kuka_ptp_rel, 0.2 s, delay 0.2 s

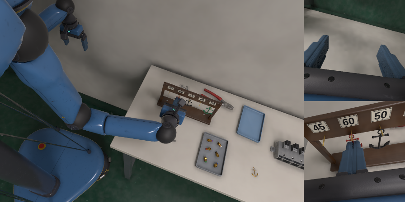R joints 82 2 95 64 -83 101, 334 -595 106, 91 -5 -42, -6 -100 0, 1. L joints -29 21 87 0 -108 29, 499 -18 73, 0 0 -100, 0 100 0, 94. Torso joints 695. Base. Camera -180 -559 898, 51 8 -85, 30 -95 10

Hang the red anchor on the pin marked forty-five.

R: PTP_REL {A1 0.25, A2 -0.03, A3 0.33, A4 0.01, A5 -0.35, A6 0.16}
R: GRIP(0.0)
